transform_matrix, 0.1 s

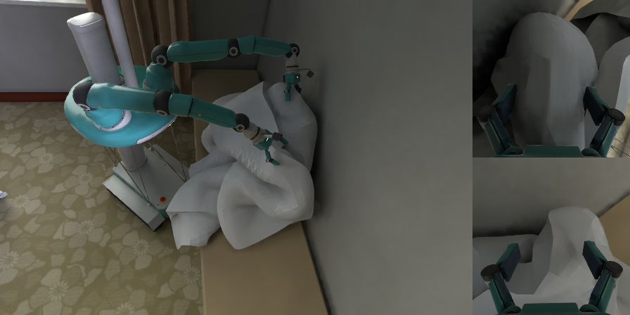R 784 163 1013, 74 38 -55, 23 -92 -32, 92. L 645 512 1000, 50 -38 -78, -17 -92 34, 96. Camera 952 -527 1841, -29 53 -80, 79 60 11
right matrix: 0.625 0.235 0.745 0.784 -0.108 -0.919 0.380 0.163 0.773 -0.318 -0.548 1.013; gripper: 0.092
left matrix: 0.849 -0.166 0.501 0.645 0.042 -0.925 -0.378 0.512 0.526 0.342 -0.778 1.000; gripper: 0.096

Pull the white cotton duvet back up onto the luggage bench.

right matrix: 0.624 0.235 0.745 0.784 -0.107 -0.919 0.380 0.163 0.774 -0.317 -0.549 1.013; gripper: 0.096
left matrix: 0.850 -0.165 0.501 0.645 0.043 -0.925 -0.378 0.513 0.525 0.343 -0.779 1.000
